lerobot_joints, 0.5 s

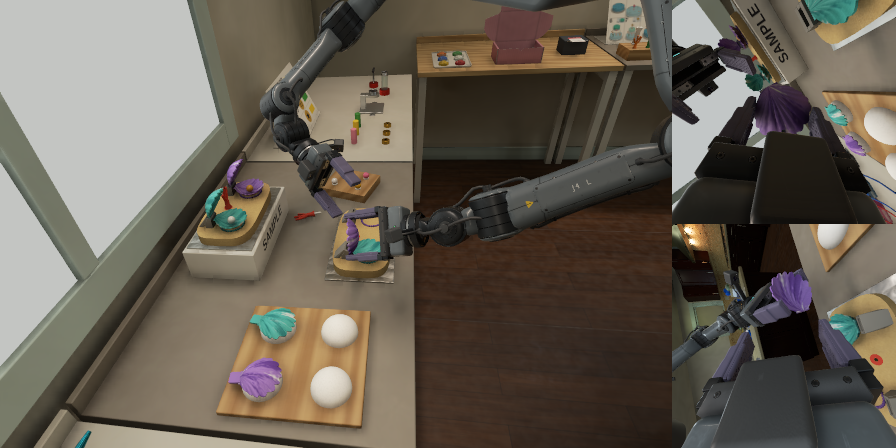R joints 48 16 -72 54 -59 31 84, 461 49 204, -25 87 -42, 33 -33 -88, 94. L joints 3 40 -47 90 -2 8 -102, 478 132 157, 68 -65 -34, 27 66 -70, 76. Torso joints 698. Base. Camera 716 748 690, -25 -76 -60, -93 37 -8
{"right_j1.pos": 48.4, "right_j2.pos": 16.2, "right_j3.pos": -71.5, "right_j4.pos": 53.5, "right_j5.pos": -58.8, "right_j6.pos": 31.4, "right_j7.pos": 84.1, "right_grip.pos": 100, "left_j1.pos": 3.5, "left_j2.pos": 40.0, "left_j3.pos": -46.6, "left_j4.pos": 89.5, "left_j5.pos": -1.7, "left_j6.pos": 7.6, "left_j7.pos": -101.5, "left_grip.pos": 81, "t1.pos": 698.4, "forward.pos": 0.0, "left.pos": 0.0, "turn_left.pos": 0.0}

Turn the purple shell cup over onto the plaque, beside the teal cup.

{"right_j1.pos": 48.4, "right_j2.pos": 16.2, "right_j3.pos": -71.5, "right_j4.pos": 53.5, "right_j5.pos": -58.8, "right_j6.pos": 31.5, "right_j7.pos": 84.1, "right_grip.pos": 100, "left_j1.pos": 2.4, "left_j2.pos": 37.5, "left_j3.pos": -50.8, "left_j4.pos": 84.8, "left_j5.pos": 8.2, "left_j6.pos": 23.8, "left_j7.pos": -118.8, "left_grip.pos": 78, "t1.pos": 698.5, "forward.pos": -0.2, "left.pos": -0.1, "turn_left.pos": 0.0}
